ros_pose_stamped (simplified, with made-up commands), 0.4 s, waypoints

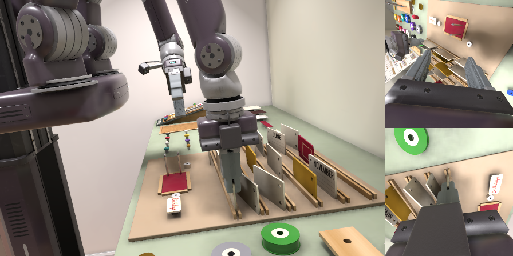R 360 -348 64, 0 -1 -100, -100 3 0, 2. L 291 -42 170, -2 -71 -70, 2 70 -71, 70. Base. Camera 275 -832 292, 5 97 -23, 99 -9 -12
right_pose: {position: {x: 0.3597, y: -0.3475, z: 0.0644}, orientation: {x: 0.695, y: -0.719, z: 0.003, w: 0.001}}
right_gripper: {position: 0.0024}
left_pose: {position: {x: 0.2913, y: -0.0418, z: 0.1699}, orientation: {x: -0.014, y: -0.923, z: 0.385, w: 0.004}}
left_gripper: {position: 0.0700}
base: {forward: 0.0000, left: 0.0000, turn_left: 0.000}

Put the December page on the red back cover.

right_pose: {position: {x: 0.3579, y: -0.3406, z: 0.1353}, orientation: {x: 0.713, y: -0.701, z: -0.003, w: -0.008}}
right_gripper: {position: 0.0000}
left_pose: {position: {x: 0.2905, y: -0.0409, z: 0.1702}, orientation: {x: -0.014, y: -0.923, z: 0.385, w: 0.004}}
base: {forward: -0.0001, left: 0.0001, turn_left: 0.000}
